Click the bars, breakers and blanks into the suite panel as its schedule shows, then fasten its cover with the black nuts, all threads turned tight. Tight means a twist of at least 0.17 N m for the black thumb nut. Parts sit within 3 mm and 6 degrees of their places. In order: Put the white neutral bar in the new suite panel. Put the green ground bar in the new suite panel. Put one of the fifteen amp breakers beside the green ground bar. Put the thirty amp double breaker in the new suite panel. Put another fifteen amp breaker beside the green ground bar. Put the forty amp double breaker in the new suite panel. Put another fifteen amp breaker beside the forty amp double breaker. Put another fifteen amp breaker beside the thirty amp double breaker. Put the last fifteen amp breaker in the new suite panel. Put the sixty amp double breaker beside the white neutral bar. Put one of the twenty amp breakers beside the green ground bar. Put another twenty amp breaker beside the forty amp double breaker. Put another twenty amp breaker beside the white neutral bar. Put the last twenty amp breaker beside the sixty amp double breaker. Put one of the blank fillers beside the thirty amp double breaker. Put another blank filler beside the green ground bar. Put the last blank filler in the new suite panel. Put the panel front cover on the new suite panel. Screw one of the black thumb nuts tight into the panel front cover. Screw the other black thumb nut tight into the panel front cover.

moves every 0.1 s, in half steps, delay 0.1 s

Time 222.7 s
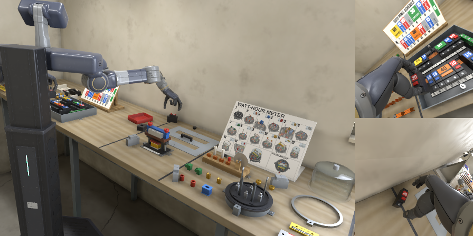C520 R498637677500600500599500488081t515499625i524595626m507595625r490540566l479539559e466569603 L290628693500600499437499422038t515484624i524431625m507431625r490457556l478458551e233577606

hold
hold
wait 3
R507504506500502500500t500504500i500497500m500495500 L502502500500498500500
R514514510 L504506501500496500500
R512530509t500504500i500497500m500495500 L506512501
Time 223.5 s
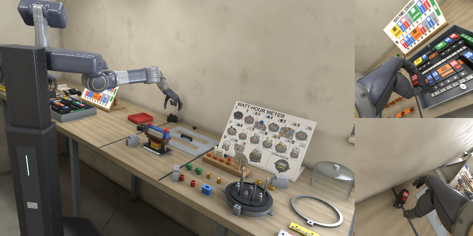C520 R499638678500600500599500487077t515501625i524593626m507592625r490540566l479539559e465570604 L290628693500600499438499422038t515484624i524431625m507431625r490457556l478458551e233577606

R507542504t500504500i500497500m500495500 L504516501500498500500
R504542501500500500500t500504500i500497500m500495500 L500522500
R500536498t500504500i500497500m500495500 L499526498
R499524498t500504500i500497500m500495500 L499528496
R499512498t500504500i500497500m500495500 L499528498
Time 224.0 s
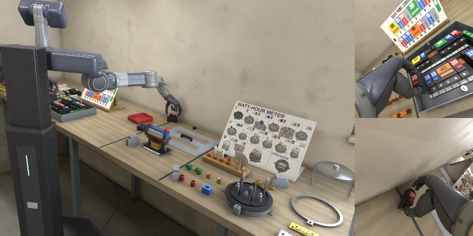C520 R500648680499600500599500487065t515507625i524589626m506585625r490540566l479539559e463577607 L291634693500600499439499421038t515484624i524431625m507431625r490457556l478458551e234580607

Rt500504500i500497500m500495500 L499528498
R499500498t500504500i500497500m500495500 L500526498e503510503
Rt500504500i500496500m500495500 L499522498
Rt500504500i500496500m500495500 L500516498
Rt500504500i500496500m500495500 L499512498
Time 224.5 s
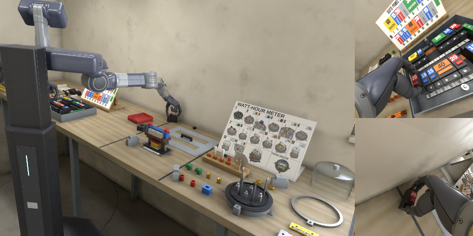C520 R500650680500600500599500487053t515512625i523583626m506577625r490540566l479539559e463578607 L291642693500600499439499421038t514484624i524431625m507431625r490457556l478458551e234583607

Rt500504500i500496500m500495500 L499508498
Rt500504500i500495500m500495500 L499504498
Rt500504500i500495500m500498500 L500502498
Rt500499500i500495500m500500499
Ri500494500
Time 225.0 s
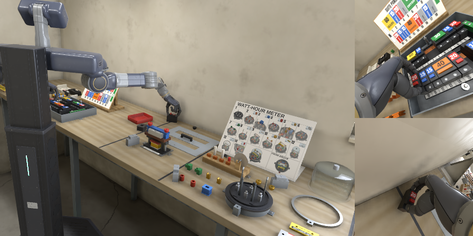C520 R500650680500600500599500487044t516516625i523576626m506573626r490540566l479539559e463578607 L291644693500600499439499421038t514484624i524431625m507431625r490457556l478458551e234585607

Ri500494500
Ri500494500
Rt500504499i500497499
Rt500513498i500495498m500496499r500500498l500500499
Rt501521496i499492498m500492498r500500497l500500497
